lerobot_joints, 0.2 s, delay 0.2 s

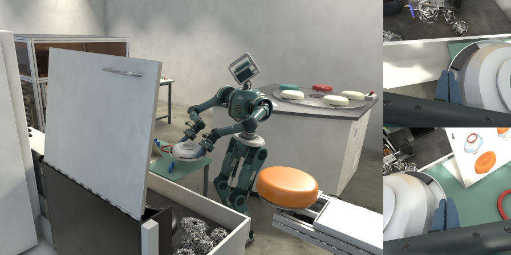R joints 53 35 -83 113 4 -79 -98, 516 -104 936, 80 -1 -60, 0 -100 3, 2. L joints 88 40 -119 116 23 -68 -76, 513 165 934, 72 4 -69, 4 -100 -2, 0. Torso joints 461. Base. Camera 1390 1752 1747, -44 -84 -32, -89 45 3
{"right_j1.pos": 53.3, "right_j2.pos": 34.8, "right_j3.pos": -82.9, "right_j4.pos": 113.2, "right_j5.pos": 3.9, "right_j6.pos": -79.4, "right_j7.pos": -97.9, "right_grip.pos": 2, "left_j1.pos": 87.9, "left_j2.pos": 39.9, "left_j3.pos": -119.5, "left_j4.pos": 115.9, "left_j5.pos": 22.7, "left_j6.pos": -67.6, "left_j7.pos": -75.7, "left_grip.pos": 0, "t1.pos": 461.3, "forward.pos": 0.0, "left.pos": 0.0, "turn_left.pos": 0.0}

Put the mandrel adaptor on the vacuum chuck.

{"right_j1.pos": 53.4, "right_j2.pos": 33.7, "right_j3.pos": -82.8, "right_j4.pos": 113.3, "right_j5.pos": 3.3, "right_j6.pos": -80.1, "right_j7.pos": -97.6, "right_grip.pos": 0, "left_j1.pos": 88.3, "left_j2.pos": 40.2, "left_j3.pos": -119.1, "left_j4.pos": 116.7, "left_j5.pos": 22.0, "left_j6.pos": -66.9, "left_j7.pos": -75.7, "left_grip.pos": 0, "t1.pos": 461.7, "forward.pos": -0.1, "left.pos": 0.0, "turn_left.pos": 0.0}
